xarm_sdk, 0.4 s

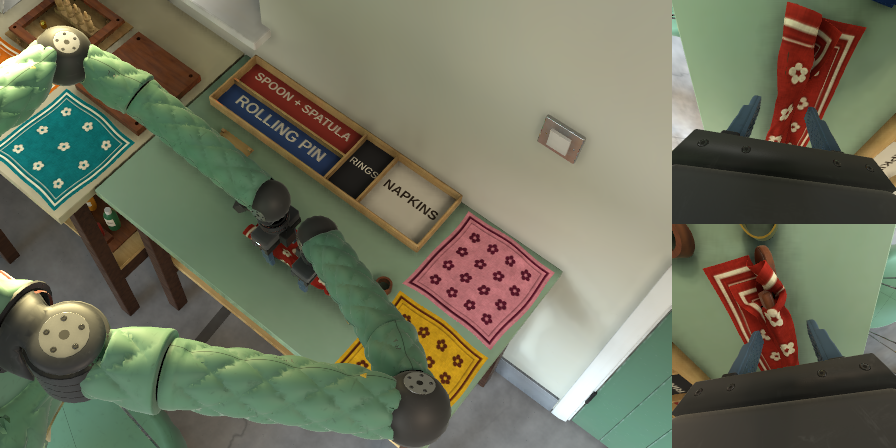R 548 -436 56, 2 7 -100, -97 26 0, 62. L 575 -340 59, -1 -7 -100, 97 -26 1, 62. Base. Camera -161 -813 1809, 43 19 -88, 42 -91 0
right.set_servo_cartesian([548.3, -436.3, 55.7, 179.9, 4.3, -104.8])
right.set_gripper_position(477)
left.set_servo_cartesian([575.4, -339.8, 58.8, 179.5, 4.1, 74.9])
left.set_gripper_position(480)
base.move(0.0, 0.0, 0.0)

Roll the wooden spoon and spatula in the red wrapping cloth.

right.set_servo_cartesian([548.4, -437.4, 62.0, 179.9, 4.2, -104.7])
right.set_gripper_position(481)
left.set_servo_cartesian([575.5, -340.0, 64.7, 179.6, 4.1, 74.8])
